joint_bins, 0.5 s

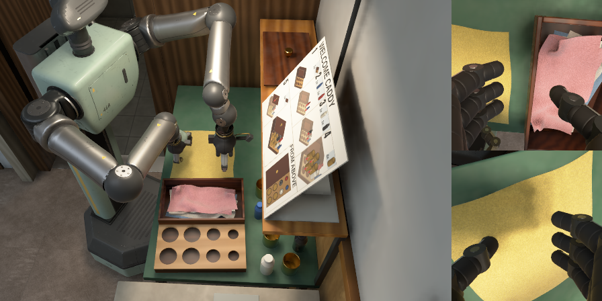R joints 91 18 -104 125 -55 -8 88, 325 76 871, -9 39 -92, -24 88 40, 55, tips 0 -39 145, 23 33 147, 0 34 147, -23 33 147. L joints 115 14 -114 96 -69 22 -72, 529 42 962, 0 -1 -100, 45 -89 1, 47, tips 0 33 145, 23 -31 147, 0 -32 147, -23 -32 147. Torso joints 701. Base. Camera 908 -696 2065, -28 55 -78, 89 45 0

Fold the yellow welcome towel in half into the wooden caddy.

140 91 126 112 106 140 138 83 128 133 127 128 127 128 128 126 128 128 125 127 124 157 123 162 132 109 132 95 128 128 128 128 128 128 128 128 128 128 128 128 133 128 128 128
